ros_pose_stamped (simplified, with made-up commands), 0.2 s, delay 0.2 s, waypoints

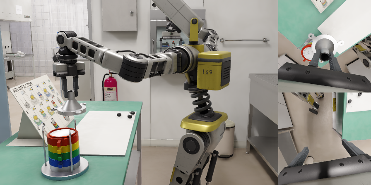R 330 -330 372, 0 0 -100, 79 61 0, 110. L 306 550 261, 0 -1 -100, -40 -91 1, 29. Base. Camera -503 1298 496, 54 -82 -21, -84 -55 -1
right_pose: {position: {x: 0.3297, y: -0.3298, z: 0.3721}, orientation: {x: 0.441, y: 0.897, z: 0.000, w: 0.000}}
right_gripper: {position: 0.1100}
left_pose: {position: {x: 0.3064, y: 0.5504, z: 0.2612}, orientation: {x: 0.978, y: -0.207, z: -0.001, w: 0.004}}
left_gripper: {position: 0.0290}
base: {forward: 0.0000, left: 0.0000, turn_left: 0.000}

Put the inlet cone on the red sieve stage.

right_pose: {position: {x: 0.3293, y: -0.3297, z: 0.3719}, orientation: {x: 0.441, y: 0.897, z: 0.000, w: 0.001}}
left_pose: {position: {x: 0.2827, y: 0.5973, z: 0.2613}, orientation: {x: 0.970, y: -0.242, z: -0.002, w: -0.002}}
left_gripper: {position: 0.0184}
base: {forward: -0.0001, left: 0.0000, turn_left: 0.001}
